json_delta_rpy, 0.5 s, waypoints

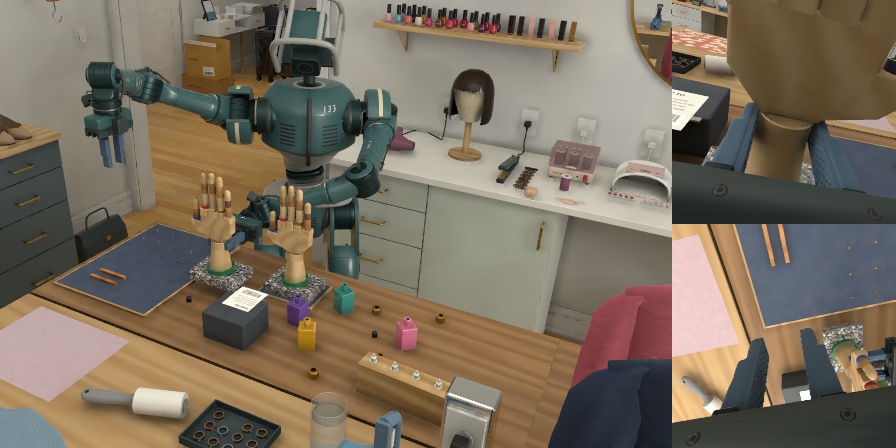R 501 -480 372, 0 0 -100, -88 48 0, 29. L 502 -231 144, 87 -49 -5, -49 -87 0, 42. Base. Camera 2016 -13 960, -89 5 -45, 4 100 3

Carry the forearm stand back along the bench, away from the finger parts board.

{"right": {"position": {"x": -1.3, "y": 0.4, "z": 0.5}, "rotation": {"roll": 0.0, "pitch": -0.1, "yaw": 0.0}}, "left": {"position": {"x": -51.2, "y": 29.7, "z": 164.8}, "rotation": {"roll": -0.5, "pitch": -0.6, "yaw": -2.2}, "grip": 0.29}}
